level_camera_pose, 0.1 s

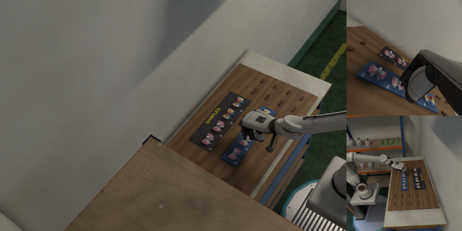R 168 1427 954, -20 96 18, -72 -27 64, 0, tips 30 62 114, 25 66 176, 9 62 105, -14 57 94, -31 55 85. Base. Camera 2332, -9 79 61, 99 12 0
R542857488480596518428473564000t500500500i500500500m500500500r500500500l500500500 B500500500

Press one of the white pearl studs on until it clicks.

R543860488481597518428474564000t501501501i499504501
